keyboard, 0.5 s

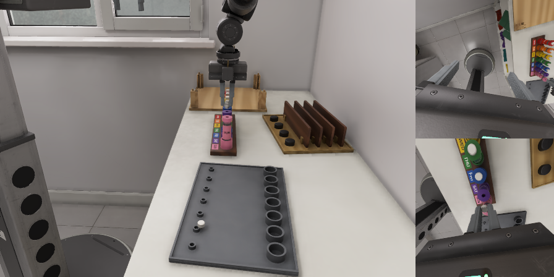R 59 310 933, -1 100 0, 100 0 -6, 14. L -295 55 1279, 0 100 0, 85 0 -52, 110. Camera 473, 0 42 91, 100 0 0

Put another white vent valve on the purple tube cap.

R> d3 f9 w16 x14
